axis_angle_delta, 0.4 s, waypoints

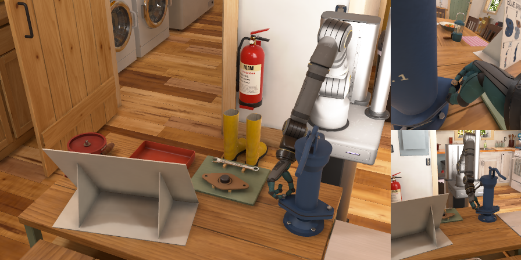R 509 -40 75, 33 43 -84, 75 -66 -4, 8, tips 14 23 91, 15 51 91, 5 36 62. Base. Camera 1649 198 1035, -77 -36 -53, -41 91 -2

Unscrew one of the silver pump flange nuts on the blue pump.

position: 0.1 0.0 -0.1; rotation: -0.32 0.02 0.95 9.5; gripper: 0.0; thumb: 0.1 0.9 -0.3; index: 0.1 -0.6 -0.3; middle: 0.0 0.0 -0.3
base: 0.0 0.0 -0.1
